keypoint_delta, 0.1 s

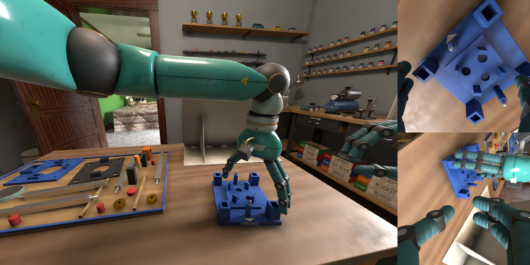R 312 126 229, -75 59 30, -55 -81 22, 22, tips 0 -20 146, 12 19 146, -12 19 146. L 128 221 270, -1 100 1, -71 -1 71, 126, tips 0 74 146, 12 -73 147, -12 -73 147. Base. Head 19 17. Camera 285, 0 30 96, 100 0 0

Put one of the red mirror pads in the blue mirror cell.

R500500500498496501502503499t500500499i500500500m500500500 L486481499513500490487500510t500488500i500511500m500512500 B500500500
